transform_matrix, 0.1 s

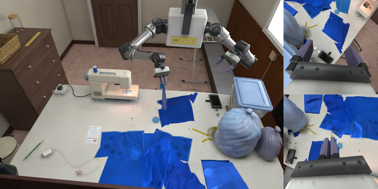R 637 -123 364, 67 32 -67, 43 -90 0, 5. L 423 273 392, 43 -59 -68, -81 -59 -1, 94. Base. Camera 1618 -108 1186, -72 -12 -69, -16 99 -1
right matrix: 0.603 0.428 0.673 0.637 0.288 -0.904 0.317 -0.123 0.744 0.003 -0.668 0.364; gripper: 0.005
left matrix: 0.396 -0.809 0.434 0.423 -0.553 -0.588 -0.591 0.273 0.733 -0.006 -0.680 0.392; gripper: 0.094
base: 0.000 0.000 0.000

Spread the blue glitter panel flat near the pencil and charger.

right matrix: 0.603 0.429 0.673 0.636 0.289 -0.903 0.317 -0.124 0.744 0.003 -0.669 0.364; gripper: 0.000
left matrix: 0.397 -0.809 0.434 0.423 -0.552 -0.588 -0.591 0.272 0.733 -0.005 -0.680 0.391
base: 0.004 -0.046 0.008
